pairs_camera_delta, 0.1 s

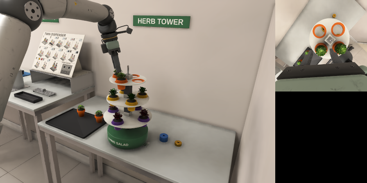R -91 -107 861, 19 90 40, 27 34 -90, 58. Base. Camera 560, 2 -94 -35

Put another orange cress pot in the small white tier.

position x=-16 y=-25 z=-9 rotation rx=+0.0 ry=-0.5 rz=-0.2 | base forward=+0 left=+0 turn_left=+0.0
